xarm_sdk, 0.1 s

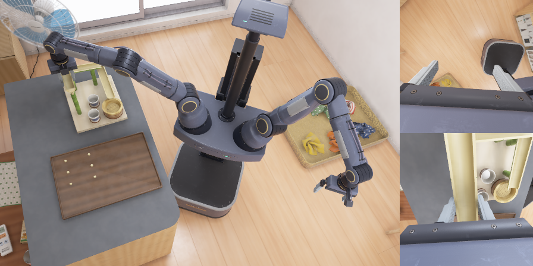R 135 -746 261, 0 0 -100, -64 77 -1, 41. L 306 497 275, 0 0 -100, 0 -100 0, 110. Camera 938 -37 1509, -51 -4 -86, -27 95 12
right.set_servo_cartesian([135.1, -746.4, 261.2, -179.7, 0.1, -140.1])
right.set_gripper_position(315)
left.set_servo_cartesian([306.3, 497.0, 275.0, 180.0, 0.1, 0.0])
left.set_gripper_position(850)

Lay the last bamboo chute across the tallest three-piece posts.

right.set_servo_cartesian([134.7, -746.4, 257.4, -179.7, 0.1, -140.0])
right.set_gripper_position(238)
left.set_servo_cartesian([306.1, 497.0, 275.1, 179.9, 0.1, 0.1])
